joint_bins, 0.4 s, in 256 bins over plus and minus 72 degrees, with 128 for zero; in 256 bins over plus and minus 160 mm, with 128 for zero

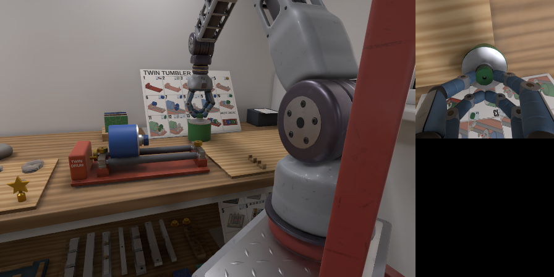R joints 29 34 91 -1 51 -81, 829 -303 109, 5 -4 -100, 62 79 0, 22, tips 18 -19 146, 18 19 146, -18 5 141, -18 -6 142. Torso joints 382. Base. Camera 205 420 290, 60 -75 -28, -78 -63 3

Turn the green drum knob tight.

128 128 128 121 132 220 14 128 122 131 128 136 133 128 135 132 128 120 132 128 128 128 128
